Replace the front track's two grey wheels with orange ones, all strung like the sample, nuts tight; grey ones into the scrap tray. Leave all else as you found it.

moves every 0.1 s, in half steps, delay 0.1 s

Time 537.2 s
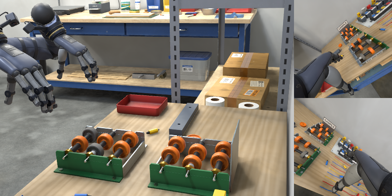C520 R432573443500600500593500463096t515488623i521606624m504606625r487607622l472604602e365553390 L439586537500600500407500537096t515512623i521394624m504394625r487393622l472396602e405577616

hold
R500494500 L500494500
R500482500e500482500 L500482500e500482500
R500472500e500472500 L500472500e497470501
R497476501e500474500 L498476499e497472501
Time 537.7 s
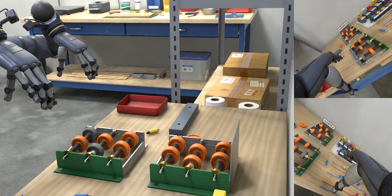C520 R432570443500600500593500463096t515488623i521606624m504606625r487607622l472604602e365551390 L439583537500600500407500537096t515512623i521394624m504394625r487393622l472396602e405575616

R497490501 L498488499
hold
R503500499 L502500501
hold
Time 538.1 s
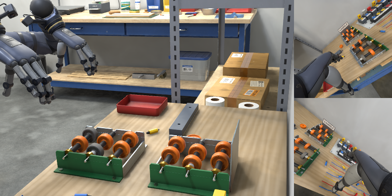C520 R432568443500600500593500463096t515488623i521606624m504606625r487607622l472604602e365548390 L439581537500600500407500537096t515512623i521394624m504394625r487393622l472396602e405572616

hold
hold
B499500505
B497500514
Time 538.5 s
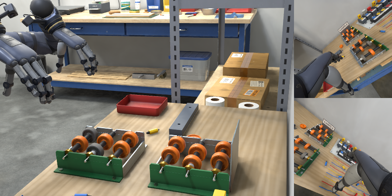C520 R432567443500600500593500463096t515488623i521606624m504606625r487607622l472604602e365548390 L439580538500600500407500537096t515512623i521394624m504394625r487393622l472396602e405572616

B495500525
R498498504 B494500535
L498500504 B492500544
R501498503 L498500504 B490500552
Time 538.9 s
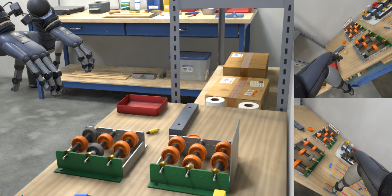C520 R435567454500600500596500471096t515488623i521606624m504606625r487607622l472604602e371548395 L434580549500600500404500529096t515512623i521394624m504394625r487393622l472396602e396572623

B489499560
B487499566
R498500504 B486499571
B486499574
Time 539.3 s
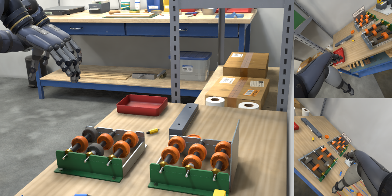C520 R438567480500600500600500490096t515488623i521606624m504606625r487607622l472604602e386548409 L419581573500600500400500510096t515512623i521394624m504394625r487393622l472396602e368572638

B486499577
B485499578
B485499577
B485499575
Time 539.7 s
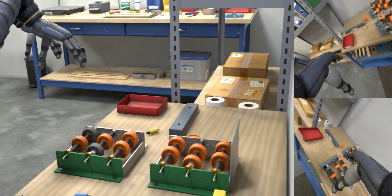C520 R435568513500600500599500514096t515488623i521606624m504606625r487607622l472604602e402548431 L394581598500600500401500486096t515512623i521394624m504394625r487393622l472396602e330572648

B486499572
B487499568
B489499562
R501500498 B490499554
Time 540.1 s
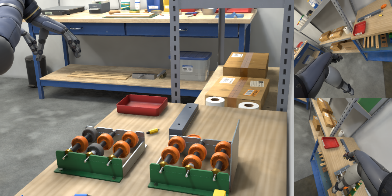C520 R425567541500600500594500535096t515488623i521606624m504606625r487607622l472604602e411548454 L367580615500600500406500465096t515512623i521394624m504394625r487393622l472396602e293572650

B491499546
R502500496 B493499537
B495500527
L503500499 B496500517
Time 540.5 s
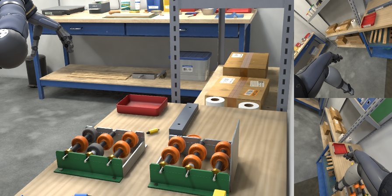C520 R417567556500600500588500548096t515488623i521606624m504606625r487607622l472604602e414548470 L349580622500600500412500452096t515512623i521394624m504394625r487393622l472396602e268572647

R503500497 L505500498 B499500508
R502500496 B506500504
B517500507
B529500514
